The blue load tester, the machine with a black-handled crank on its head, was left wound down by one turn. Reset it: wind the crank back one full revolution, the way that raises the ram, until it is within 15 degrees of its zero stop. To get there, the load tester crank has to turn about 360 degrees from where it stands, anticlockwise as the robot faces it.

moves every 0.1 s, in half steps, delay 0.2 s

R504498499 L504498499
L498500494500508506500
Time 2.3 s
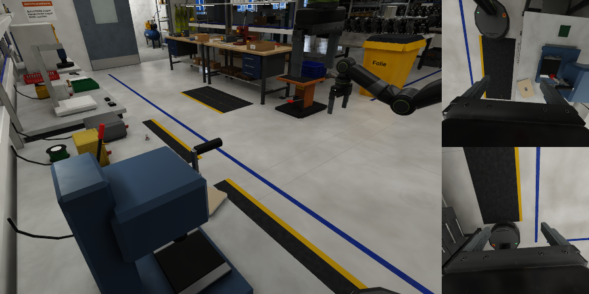C530 R641625547500600500581500558110e688597497 L554540401500600500419500442110e586475335

L488506486499522511500
L475512479497540521500
L461514473493556532500
L451514473488564536500
L449514477485568538500
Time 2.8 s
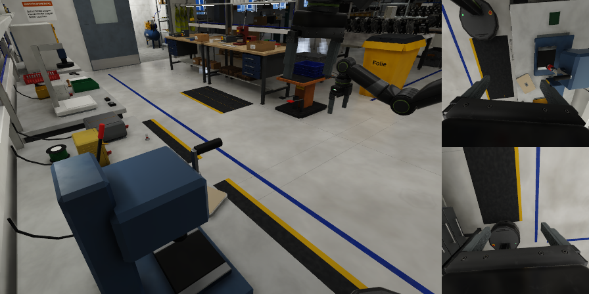C530 R641625547500600500581500558110e688597497 L548542397484599499407485468110e582480329

R502500499 L449514483479566541500
L449512486474562540500
L449510486468556540500
L449508486465552540500
L448508488464548538500
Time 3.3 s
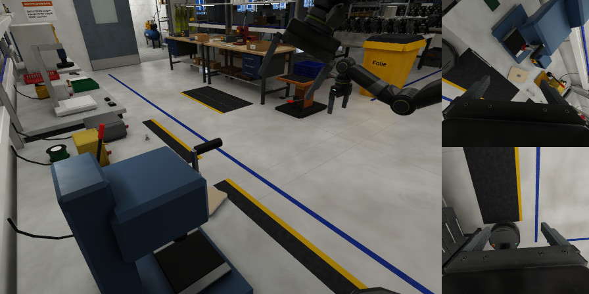C530 R641625547500600500581500558110e688597497 L532546393449586499418452531110e571495321

L448510488461542538500
L451510489458540538500e434620503
L455508493458538538500e434632506
L456510500458534538500e456608513
L464508504457530536500
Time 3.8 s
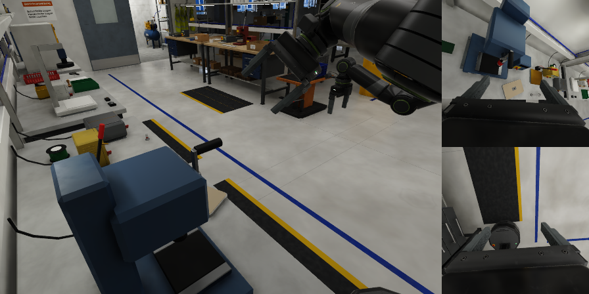C530 R641625547500600500581500558110e688597497 L518549393422563499460451577110e556521320

L472506510457528536500
L476504515458524538500
L477504516460518536500
L482506515460512533500
L485506510460504531500
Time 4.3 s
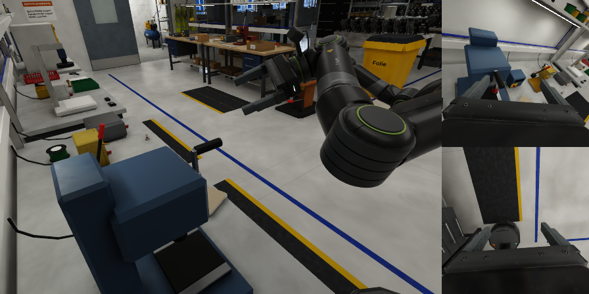C530 R641625547500600500581500558110e688597497 L508551397406533501494480598110e549554327

L490508506459496526500
L493514501461488522500
L493522495463480515500
L495530491464474510500
L499540490464468504500
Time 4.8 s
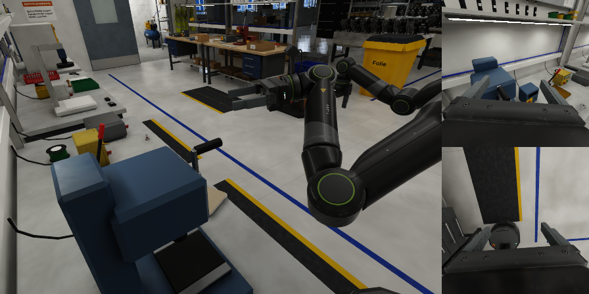C530 R641625547500600500581500558110e688597497 L504556398401511487489517598110e554589344

L504550489462464498500
L509556492462464492500
L514556498464466491500
L518552503467470491500
L519544505474476491500
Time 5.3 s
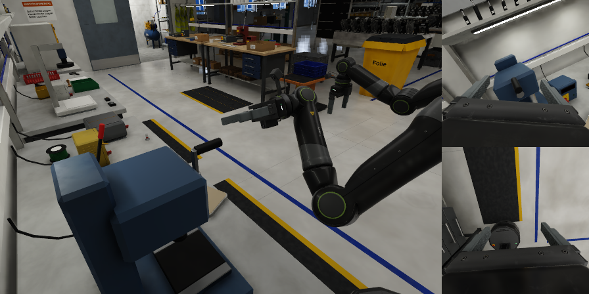C530 R641625547500600500581500558110e688597497 L505568396410505457464547581110e566608361

L518532506481484493500
L514518504487490497500
hold
hold
hold
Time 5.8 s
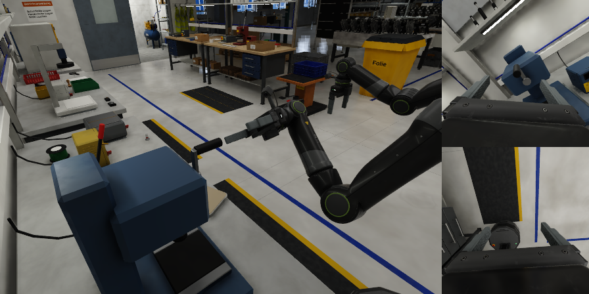C530 R641625547500600500581500558110e688597497 L508578398419500442455564562110e577617372

hold
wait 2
L505496496
hold
hold
L504498499
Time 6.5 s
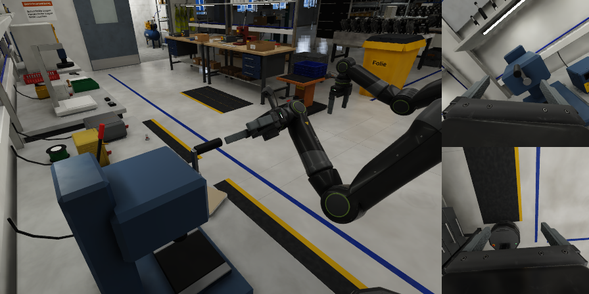C530 R641625547500600500581500558110e688597497 L508578398419500442455563563110e577617372

hold
L500498497499500498460
L483498486493500495460
L460498474488500492460
L441500461484500487500
L429500453480500483500
